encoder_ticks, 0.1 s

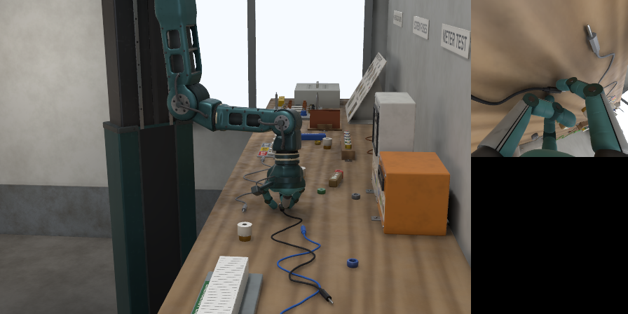R joints -33 -2 92 -9 -85 -117, 268 181 861, -44 24 -87, -76 42 50, 32, tips 0 30 106, 19 11 150, -18 10 151. Torso joints 843. Base. Camera 1476 -755 1398, -81 53 -25, 55 83 -2
1668,2022,3090,1947,1084,716,32,0,30,106,19,11,150,-18,10,151,843,0,0,2048

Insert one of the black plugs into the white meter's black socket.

1668,2021,3090,1946,1085,716,29,0,30,106,14,8,152,-14,8,153,843,0,0,2048
